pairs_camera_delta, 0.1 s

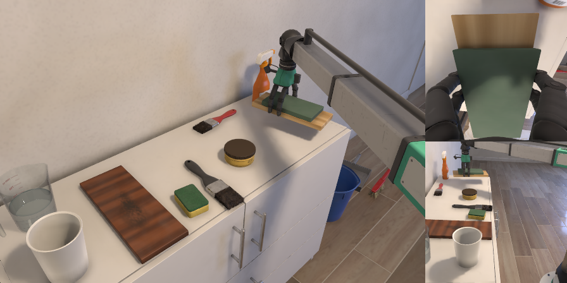R 263 -140 1313, -1 83 56, 59 -45 67, 103, tips 18 -59 148, 18 60 147, -18 60 147, -18 -59 147. Camera 708, 0 -83 -56

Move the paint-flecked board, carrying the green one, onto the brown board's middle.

position x=-26 y=+12 z=-19 rotation rx=-0.3 ry=+0.7 rz=-0.1 grip=-15 thumb thumb_x=+0 thumb_y=+38 thumb_z=-2 index index_x=+0 index_y=-61 index_z=-10 middle middle_x=+0 middle_y=-61 middle_z=-11 ring ring_x=+0 ring_y=+61 ring_z=-11
